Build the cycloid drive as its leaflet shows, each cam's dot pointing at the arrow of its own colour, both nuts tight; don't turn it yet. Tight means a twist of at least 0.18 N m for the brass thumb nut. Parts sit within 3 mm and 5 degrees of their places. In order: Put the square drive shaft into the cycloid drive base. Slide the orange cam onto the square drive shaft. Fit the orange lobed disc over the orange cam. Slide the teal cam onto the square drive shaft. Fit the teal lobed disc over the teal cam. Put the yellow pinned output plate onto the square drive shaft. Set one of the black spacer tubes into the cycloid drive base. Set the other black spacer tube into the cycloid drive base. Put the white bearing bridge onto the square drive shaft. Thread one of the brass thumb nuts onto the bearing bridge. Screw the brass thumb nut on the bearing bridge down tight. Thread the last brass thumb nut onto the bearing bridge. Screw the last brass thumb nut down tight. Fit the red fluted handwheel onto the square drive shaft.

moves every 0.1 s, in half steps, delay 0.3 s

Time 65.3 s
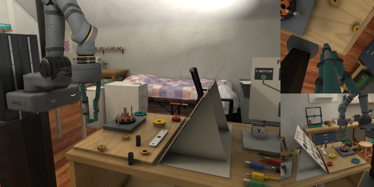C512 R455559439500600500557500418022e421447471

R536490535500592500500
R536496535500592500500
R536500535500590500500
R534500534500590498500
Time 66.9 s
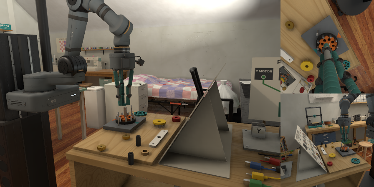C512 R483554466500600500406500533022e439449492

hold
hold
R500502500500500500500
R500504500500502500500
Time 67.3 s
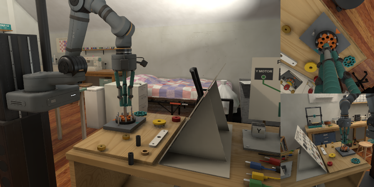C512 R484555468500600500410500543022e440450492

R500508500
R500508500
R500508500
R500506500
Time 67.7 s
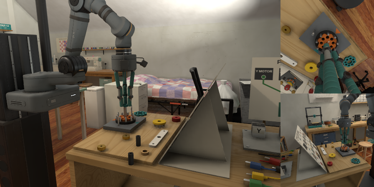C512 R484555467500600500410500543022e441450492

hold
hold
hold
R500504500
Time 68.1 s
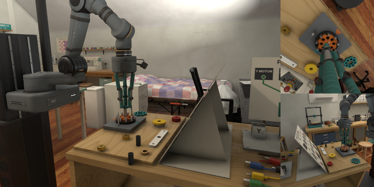C512 R484557467500600500410500543022e441450492

R500510500
R500516500500502500500
R500520500
R500524500
R500526500
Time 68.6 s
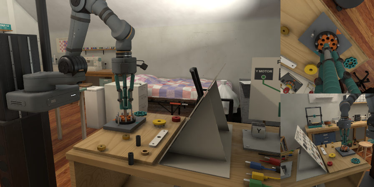C512 R484559468500600500410500544022e442450491

R500526500
R500522500
R500516500
R500512500
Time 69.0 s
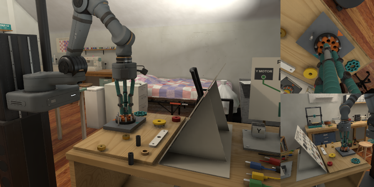C512 R484565468500600500410500544022e445452490

hold
hold
R500500500500500500510
R500500500500500500507
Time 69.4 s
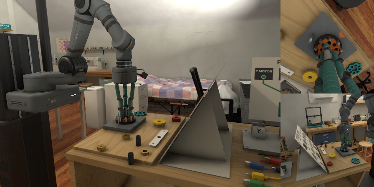C512 R484567468500600500410500544022e447453489

hold
hold
hold
hold
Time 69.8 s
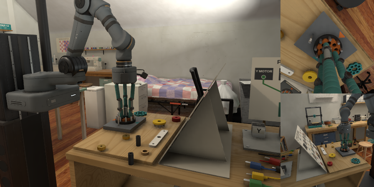C512 R484567468500600500410500544029e447453489

R500492500
R500480500
R500466500
R500454500500498500503
R502448504
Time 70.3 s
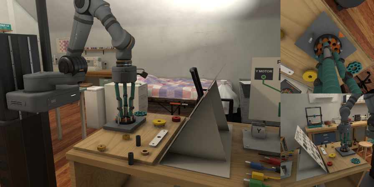C512 R484565468500600500410500544029e445452490

R505446510502498500515
R514450525502492502500
R521458542500486502528
R530476560500482500500
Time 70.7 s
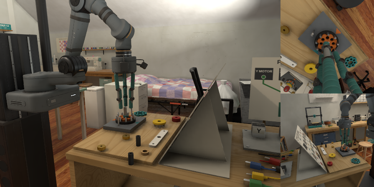C512 R484554469501600500410500543036e440449493

R537494573500478500535
R541516577500476500500
R541532575500476500522
R539542575500476500500
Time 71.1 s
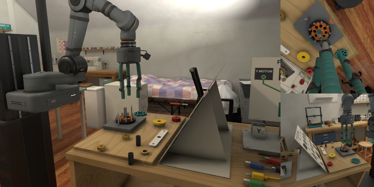C512 R490548481500600500405500530066e440449499

R537548573500478500500
R532552562500482498500
R525552548502486498500
R514546527502490498500
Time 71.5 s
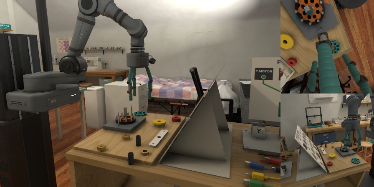C512 R499557497499600499401499513088e450453505

R507540511
R502530502
R498520500
hold
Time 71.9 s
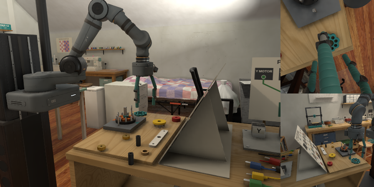C512 R503567505499600500400499505088e457457509

R500502500
hold
hold
R500504500
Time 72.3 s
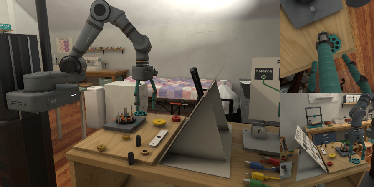C512 R503570505500600500400500505088e458458509

R500508500
R500516500
R500520500
R500520500
R500520498
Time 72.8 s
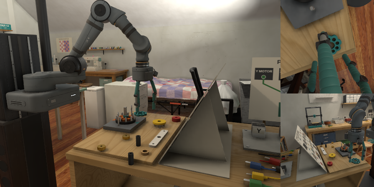C512 R503572505500600500400500505088e459458509

R500516500
R500510500
R500506500
R500502500
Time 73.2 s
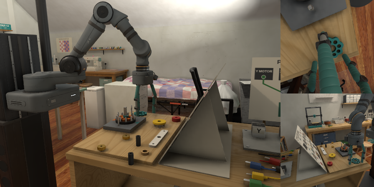C512 R503576504500600500400500505088e462460508

hold
hold
R500500500500500500483
hold
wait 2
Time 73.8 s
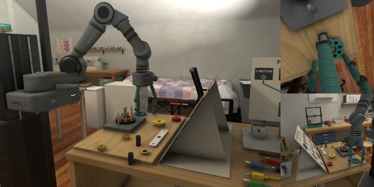C512 R503577504500600500400500505088e462460508

hold
hold
hold
R500500500500500500506
